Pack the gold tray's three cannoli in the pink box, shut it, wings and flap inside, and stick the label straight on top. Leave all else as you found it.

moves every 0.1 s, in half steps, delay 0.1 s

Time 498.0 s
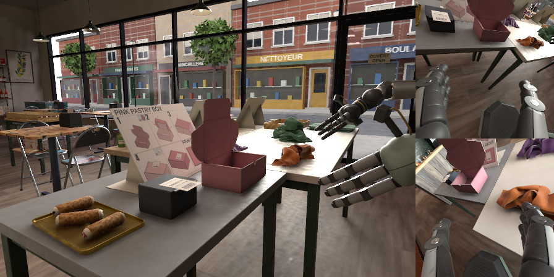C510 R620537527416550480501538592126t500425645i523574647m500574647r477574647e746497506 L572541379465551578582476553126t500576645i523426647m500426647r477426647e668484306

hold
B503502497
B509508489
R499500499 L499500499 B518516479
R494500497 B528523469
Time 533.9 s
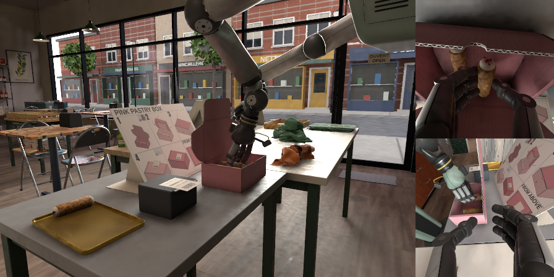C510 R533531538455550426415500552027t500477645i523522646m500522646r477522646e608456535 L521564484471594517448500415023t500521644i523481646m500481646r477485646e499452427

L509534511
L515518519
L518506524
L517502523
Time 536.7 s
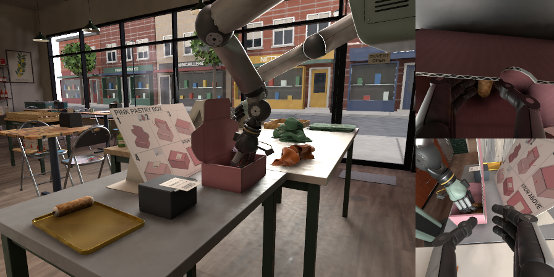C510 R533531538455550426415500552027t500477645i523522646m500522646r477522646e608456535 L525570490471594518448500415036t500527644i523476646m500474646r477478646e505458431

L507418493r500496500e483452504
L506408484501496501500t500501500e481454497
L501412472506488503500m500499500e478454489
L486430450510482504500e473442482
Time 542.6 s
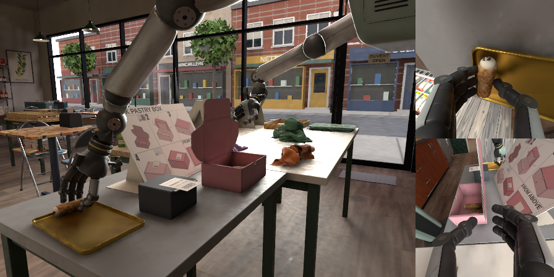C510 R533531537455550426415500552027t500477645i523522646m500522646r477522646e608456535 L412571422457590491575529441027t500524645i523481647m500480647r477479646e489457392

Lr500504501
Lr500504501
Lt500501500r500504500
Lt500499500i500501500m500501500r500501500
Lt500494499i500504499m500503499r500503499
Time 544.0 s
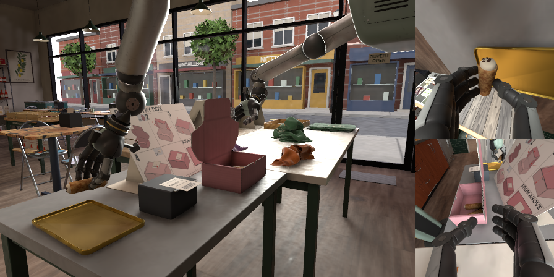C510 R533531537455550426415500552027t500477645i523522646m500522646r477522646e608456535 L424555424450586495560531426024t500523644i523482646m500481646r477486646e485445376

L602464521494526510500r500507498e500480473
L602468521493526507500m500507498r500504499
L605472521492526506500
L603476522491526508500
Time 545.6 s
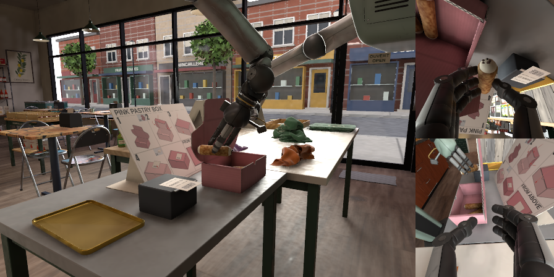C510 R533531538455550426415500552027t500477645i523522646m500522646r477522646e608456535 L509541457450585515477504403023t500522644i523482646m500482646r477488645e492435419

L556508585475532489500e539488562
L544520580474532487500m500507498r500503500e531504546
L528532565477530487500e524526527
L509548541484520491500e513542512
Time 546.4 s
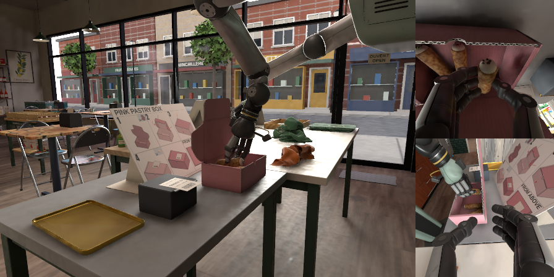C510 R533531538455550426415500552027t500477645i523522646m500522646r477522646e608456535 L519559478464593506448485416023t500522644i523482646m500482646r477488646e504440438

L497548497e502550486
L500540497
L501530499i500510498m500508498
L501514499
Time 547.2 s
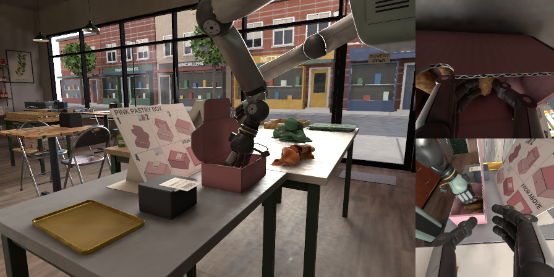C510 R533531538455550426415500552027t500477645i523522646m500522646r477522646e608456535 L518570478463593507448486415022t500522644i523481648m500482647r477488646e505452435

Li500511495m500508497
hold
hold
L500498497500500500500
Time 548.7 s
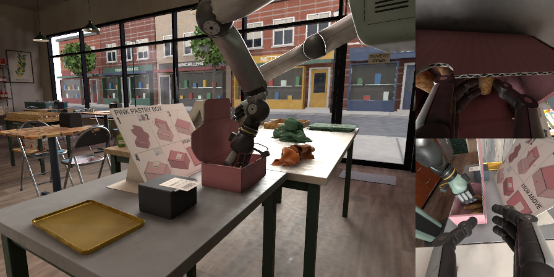C510 R533531538455550426415500552027t500477645i523522646m500522646r477522646e608456535 L518570478463593507448486416026t500524644i523479647m500481646r477487646e506452435

Lt500506500i500493499m500494500r500490500
Lt500504501i500493500r500490500
Li500497500m500497500
L500488497t500499500
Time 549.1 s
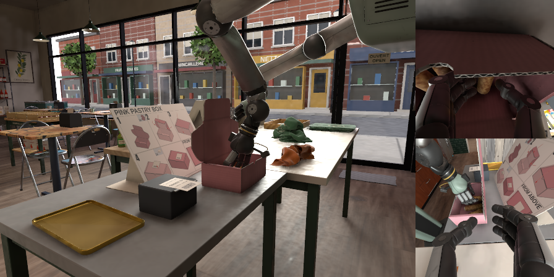C510 R533531538455550426415500552027t500477645i523522646m500522646r477522646e608456535 L518570479463593507448486416036t500529644i523474646m500475646r477477646e506452435

L501468496500500497500t500498500i500501500
L505444497
L511420497r500499500
L515412498503496500500e484444499
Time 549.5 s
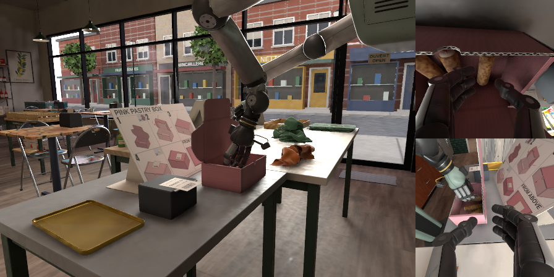C510 R533531538455550426415500552027t500477645i523522646m500522646r477522646e608456535 L519561478464593507448487416035t500528645i523474646m500475646r477475646e503448434

L514418496510492498500
L508440491521488495500
L501466484533482490500
L494486476539476484500
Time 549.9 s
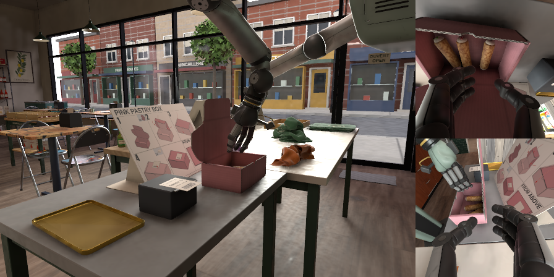C510 R534531538455550426415500552027t500477645i523522646m500522646r477522646e608456535 L521546478466593516454499411035t500527645i523474646m500475646r477474646e498438430

L490494469539476481500
L487496464540476479500e451512368
L482496460537476477500e460510352
L478494456535474475500e470510339
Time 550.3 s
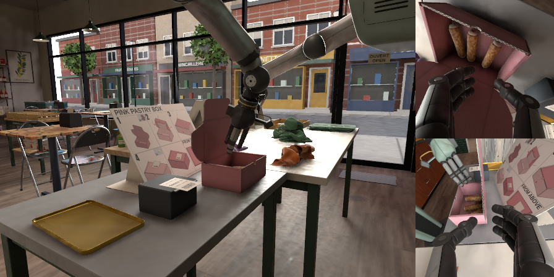C510 R533531538455550426415500552027t500477645i523522646m500522646r477522646e608456535 L519544472474589537474530409035t500527645i523474646m500475646r477474646e487439407

L473492455535474472500e489514332
L469490454532474470500e507520330
L462488450529472470500e521514344
L455486449525470469500
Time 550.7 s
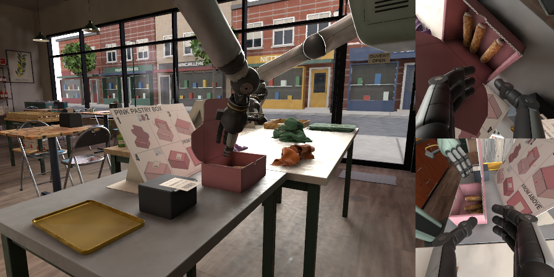C510 R533531537455550426415500552027t500477645i523522646m500522646r477522646e608456535 L512542462483583553502554416035t500527645i523474646m500475646r477474646e485442372

L453482450519470466500
L451480453515470462500
L449480458509472460500
L448478465506476457500
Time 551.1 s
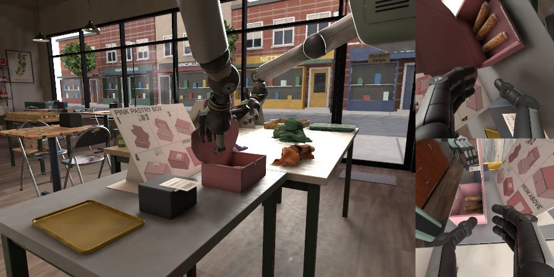C510 R533531537455550426415500552027t500477645i523522646m500522646r477522646e608456535 L502538451491579561535560428035t500527645i523474646m500475646r477474646e491440347

L449478470506480454500
L450480475506484454500
L454480483507486453500
L458482492507488453500
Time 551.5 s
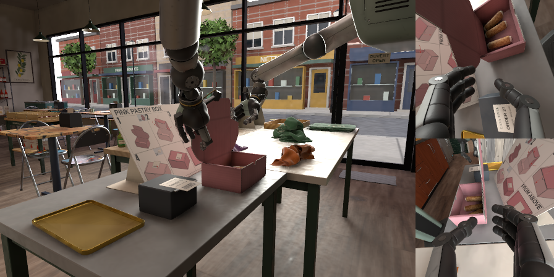C510 R533531537455550426415500552027t500477645i523522646m500522646r477522646e608456535 L490534445508576565564546438035t500527645i523474646m500475646r477474646e496436337

L463482502509490451500
L471486514507492450500
L479492527507494453500e472510555
L489496533508496458500e473518557
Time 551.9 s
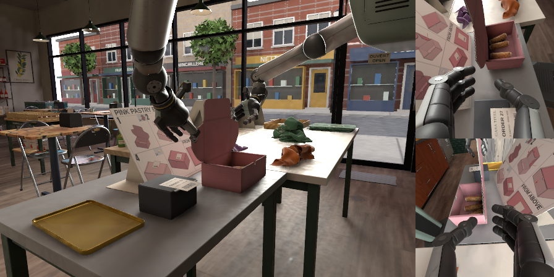C510 R533531537455550426415500552027t500477645i523522646m500522646r477522646e608456535 L483531447529565570581522446035t500527645i523474646m500475646r477474646e494436340

L499500531507498466500
L507504522504498471500
L508504515503498479500
L508502509504500487500
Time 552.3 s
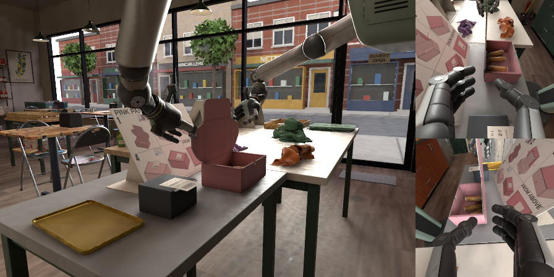C510 R533531538455550426415500552027t500477645i523522646m500522646r477522646e608456535 L482531453543553573585503448035t500527645i523474646m500475646r477474646e490440350

L506500503503500494500
hold
hold
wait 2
R498504487t500501500i500499500m500499500r500499500 L511502515t500499500m500501500r500501500
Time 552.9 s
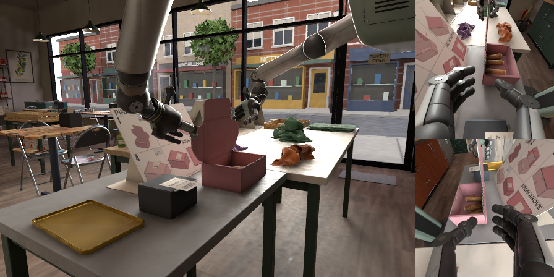C510 R533531537455550426415500552027t500477645i523522646m500522646r477522646e608456535 L483532454545550574585500448035t500527645i523474646m500475646r477474646e490442351

R490510475i500499500m500499500r500499500 L517506529t500496500i500504500m500504500r500505500
R488514468t500508497i500496499m500496499r500496499 L523510534
R487514470t500502500i500498500m500498500r500498500 L522514533t500496500m500504500r500504500
R490514472t500505499i500498500m500498500r500498500 L523514528t500496500i500504500m500504500r500504500
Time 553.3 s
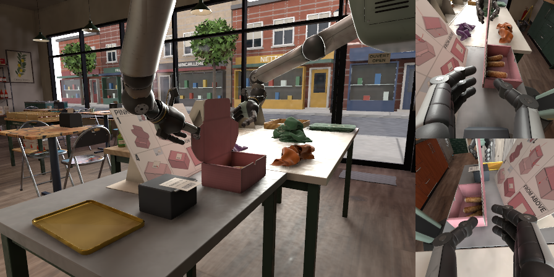C510 R531533533455550426415500552024t500479644i523521646m500521646r477521646e607458533 L485533459545550574585500448030t500525645i523477646m500477646r477477646e489444354

R495508479t500510497i500495499m500495499r500495499 L517512520t500498500i500501500m500501500r500501500
R501502487t500499501i500501501m500501501r500501501 L510506509t500494498i500503499m500503499r500503499
Rt500496502i500501501m500501501r500501501 Lt500499500i500501500m500501500r500501500
Lt500497499m500501500r500501500
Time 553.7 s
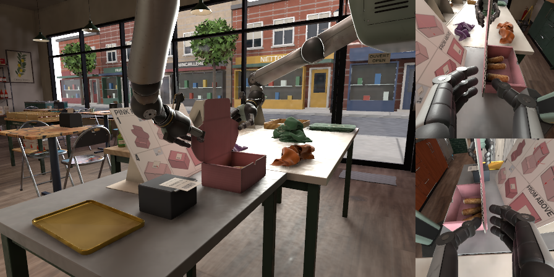C510 R528536530455550426415500552014t500486643i523517646m500517646r477517646e606460532 L488536463545550574585500448023t500521644i523480646m500480646r477480646e488447358

Lt500493498i500503499m500504499r500504499
Rt500501500i500498500m500498500r500498500 Lt500499501i500501501m500502501r500502501
Rt500505500i500495500m500495500r500495500 Lt500498502i500503501m500503501r500504501
Ri500495500m500495500r500495500 Lt500499502i500503501m500503501r500503501
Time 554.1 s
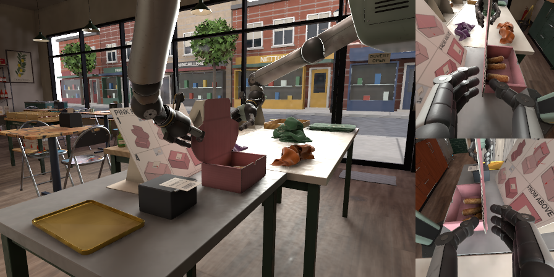C510 R528536529455550426415500552021t500480645i523519647m500519647r477519647e606460532 L488536463545550574585500448016t500516643i523482646m500483646r477483646e488447358

Rt500505500i500495500m500495500r500495500 Lt500497501i500505500m500505500r500505500
Rt500505500i500495500m500495500r500495500 Lt500495500i500505500m500506500r500506500
Rt500505500i500495500m500495500r500495500 Lt500495500i500505500m500506500r500506500
Rt500505500i500494500m500494500r500494500 Lt500495500i500505500m500506500r500506500
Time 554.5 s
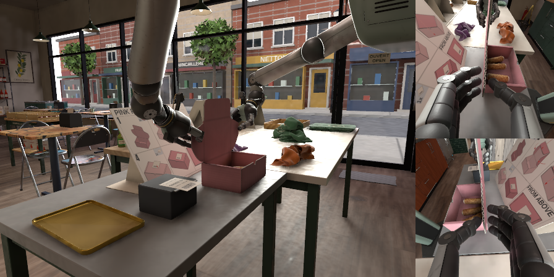C510 R528536529455550426415500552009t500486645i523513647m500513647r477513647e606460532 L488536463545550574585500448010t500515645i523486647m500487647r477488647e488447358

Rt500505500i500494500m500494500r500494500 Lt500495500i500505500m500506500r500506500
Rt500505500i500494500m500494500r500494500 Lt500495500i500505500m500506500r500505500
Rt500504499i500498499m500498499r500498499 Lt500499500i500505500m500501500r500501500
Rt500512494i500494497m500494497r500494497 Lt500497499i500501500m500503499r500503499
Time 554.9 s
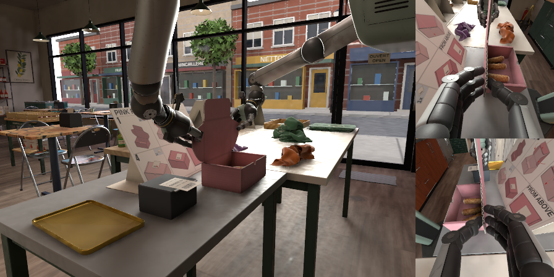C510 R528536530455550426415500552000t500490645i523507647m500507647r477508648e606460532 L488536463545550574585500448000t500511645i523491647m500493648r477493648e488447358

R504498496t500520488i500491494m500490494r500490494 L504498501t500489495i500504498m500507497r500507497
Rt500522487i500489494m500489494r500488494 Lt500481490i500508496m500511495r500512495
Rt500522488i500488495m500488495r500487495 Lt500477486i500511494m500514493r500514493
R505498497m500488495r500487495 L503498500500498500500
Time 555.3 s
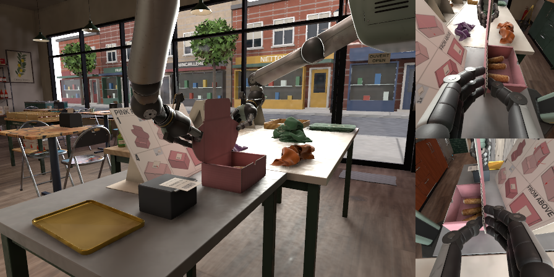C510 R528536529455550426415500552000t500492644i523507646m500507646r477507646e606460532 L488536463545550574585500448000t500509645i523493646m500494647r477494647e488447358

R507500493500506500500e514510505 L507498498500494500500t500478487
R512500489499512499500e542526513 L508498497499488501500t500478488
R515500484497512500500e565544515 L512498495500486500500i500510496
R515500486499514501500e584558511 L514498496500484500500
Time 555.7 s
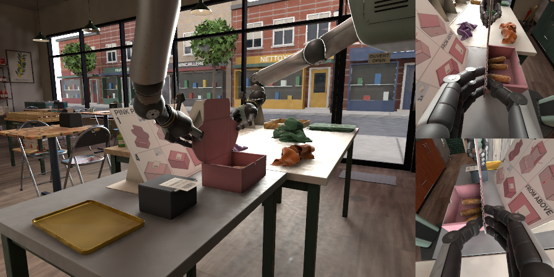C510 R528536529452550428417500556000t500492644i523506646m500507646r477507647e610463533 L489536463541550576588500452000t500509644i523493646m500494647r477494647e489446356

R516498488500522500500e605574503 L514498496500478500500
R518498489501528499500e613580488 L518498495500472500500
R518498489500532500500e601574474 L521498495500470500500
R517500483500538500500e605572460 L525498496501462499500
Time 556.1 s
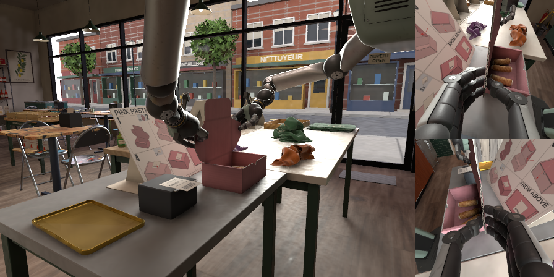C510 R531536527441550436427500568000t500492644i523506646m500507646r477507647e633478534 L491536462528550582594501467000t500509644i523494646m500494647r477493647e492446349

R519500479500546500500e613572445 L530498497501452499500
R520500472499554501500e611568433 L535498499500448500500i500509496r500515493
R517500469499556501500i500489495r500486493e602560422 L537498504500446500500
R512502468499556501500 L537498509503444500500
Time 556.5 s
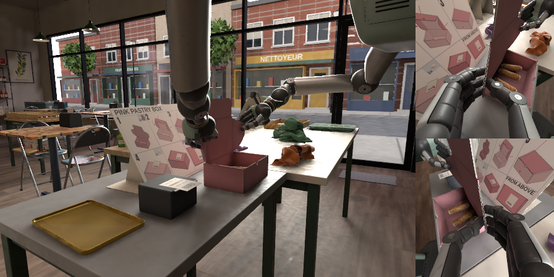C510 R534536524424551459453500588000t500492644i523506646m500507647r477508647e657493524 L495536461500551586600501499000t500508644i523494646m500494647r477493647e495448342

R505502467499556501500 L535498512503444500500
R502500464499558501500 L535498515501444499500e503574554
R501502463500556503500 L531498517503444500500e508590572
R497502465500556503500 L530498521501444501500e526616588
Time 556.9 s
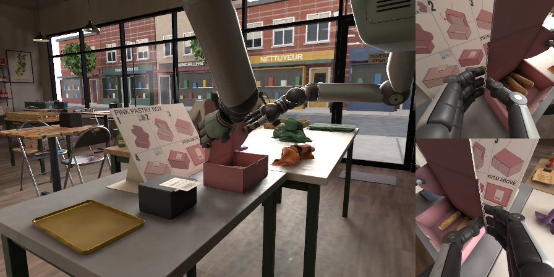C510 R536535519414550494493500600000t500492644i523506647m500507647r477507647e672503505 L501536462465550579592501540000t500508644i523493646m500493647r477494647e496459348

R494500465499556501500 L528498522501446501500e555638595
R496500472500544500500 L525500517501456501500e571628580
R497502479500530500500 L521500513501468499500e575600551
R496500486500524500500 L518498516501478499500e596594513
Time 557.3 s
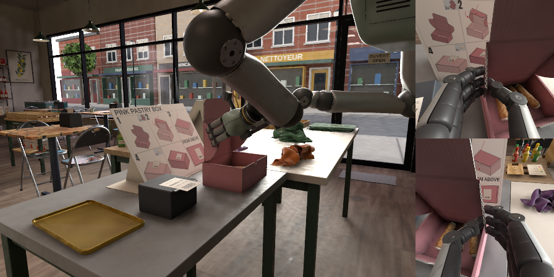C510 R535535513418550526530500595000t500492644i523506647m500507647r477507647e672511482 L506536465439550561571500571000t500508644i523493646m500494647r477494647e505484365

R496500486500522500500 L514498515501480501500e623598492
R495502485501520501500 L509498508500478503500e637590494
R495504482502524504500 L512498508503474505500e661584509
R497506479503530508500 L515502508505470510500e669570527
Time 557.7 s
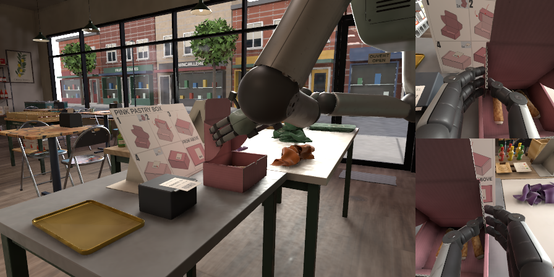C510 R534535511423550540546500589000t500492644i523506647m500507647r477507647e668514472 L508536468430551550558499581000t500508645i523493646m500494647r477494647e529503366

R504512477506526514500 L517510502508474515500e636542525
R510516477511518521500 L520514496514480520500e595520510
R516524479517510529500 L524520492520490529500e572510489
R522530482522504533500 L526526489522498536500e564504479
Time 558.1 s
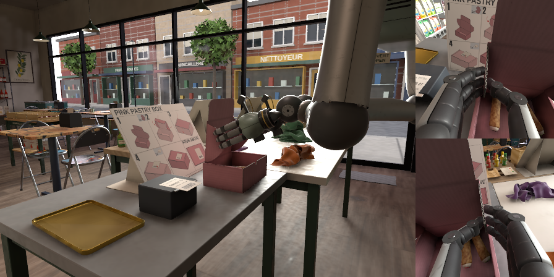C510 R535537508427540555560502580000t500492644i523506646m500507647r477508647e664514461 L511538468417541539542499591000t500508645i523494646m500494647r477494647e558513369

R526536483523500537500 L526532486522502538500e563500481
R523538486523496537500 L523534486522504538500e561500495
R519534488522494533500 L519532488520504534500e551500506
R514530491519494527500 L514528491516506527500e541500515
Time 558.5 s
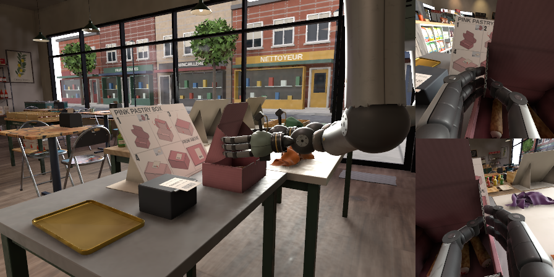C510 R540543505421510560561504579000t500492644i523506646m500507647r477508647e670514460 L515544465410510543542496590000t500508645i523493646m500494647r477494647e572514366

R507516493509496516500 L510516495508504515500e525500511
R501506496503498505500
R500500497
hold
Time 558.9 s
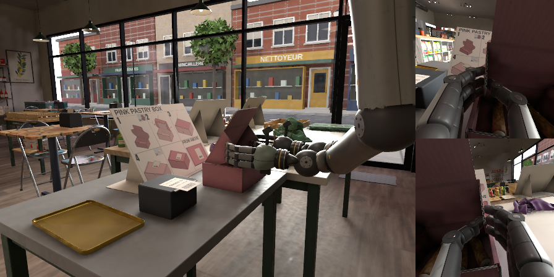C510 R542547504419495558558505581000t500492644i523506646m500507647r477508647e668514461 L517547463411495545545496589000t500508645i523493646m500494647r477494647e578514368

Rt500517491i500491496m500490496r500488495
Rt500506497i500497498m500496498r500495498
R501500496t500499500i500501500m500501500r500501500
R504500496
R505500494r500501500
R522498485t500499500i500501500m500500499
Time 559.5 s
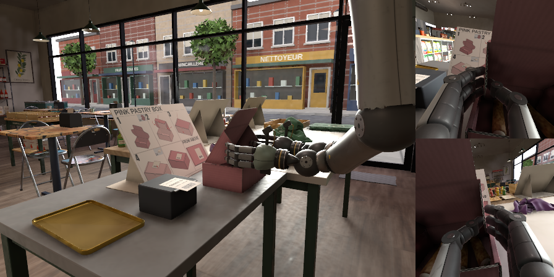C510 R542547503419495558558505581001t500490645i523508647m500509647r477509647e668514461 L517548463411495545545496589000t500508645i523493646m500494647r477494647e578514368

R538494472t500497499i500502499m500502499r500502499
R553476464501496499500t500493500i500507499m500507499r500506499e558486501
R557454463501492496500t500490500i500510500m500511500r500510499e577478515
R547432456502486491500t500488500i500512500m500514499r500512499e584472526 L501500499501500501500
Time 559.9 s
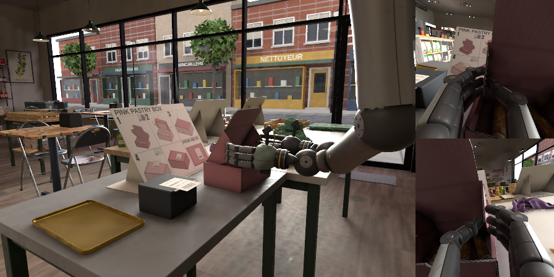C510 R549545498418496557557504582007t500488644i523511646m500512647r477512647e676512460 L517547464411496545545496589000t500508644i523493646m500494647r477494647e577514368

R528416450502480489500t500487500i500512500m500512500r500511500e576470535
R507406450501474484500t500487500i500512500m500510500r500510500e562472547
R492404452502468480500t500487500i500512500m500509500r500510500e543476557
R475406459503464479500t500487500i500512500m500510500r500511500e521484570
